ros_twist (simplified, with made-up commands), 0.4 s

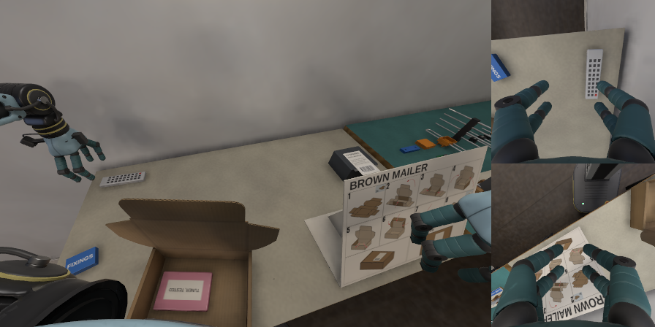R 274 -224 290, 0 0 -100, 0 100 0, 27, tips 19 -22 131, 19 22 131, -19 22 131, -19 -22 131. L 365 586 150, 0 0 -100, 91 41 0, 68, tips 19 42 131, 19 -42 131, -19 -42 131, -19 42 131. Base. Camera 130 23 552, 67 17 -72, 25 -97 0

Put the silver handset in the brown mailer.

right_twist: {linear: {x: -0.001, y: -0.002, z: 0.000}, angular: {x: 0.00, y: 0.00, z: 0.00}}
right_gripper: {position: 0.028}
right_thumb: {thumb_x: 0.000, thumb_y: 0.000, thumb_z: 0.000}
right_index: {index_x: 0.000, index_y: 0.000, index_z: 0.000}
right_middle: {middle_x: 0.000, middle_y: 0.000, middle_z: 0.000}
right_ring: {ring_x: 0.000, ring_y: 0.000, ring_z: 0.000}
left_twist: {linear: {x: 0.048, y: 0.007, z: -0.023}, angular: {x: 0.00, y: 0.00, z: 0.00}}
left_gripper: {position: 0.068}
left_thumb: {thumb_x: 0.000, thumb_y: 0.000, thumb_z: 0.000}
left_index: {index_x: 0.000, index_y: 0.000, index_z: 0.000}
left_middle: {middle_x: 0.000, middle_y: 0.000, middle_z: 0.000}
left_ring: {ring_x: 0.000, ring_y: 0.000, ring_z: 0.000}
cmd_vel: {linear: {x: 0.000, y: 0.000}, angular: {z: 0.000}}
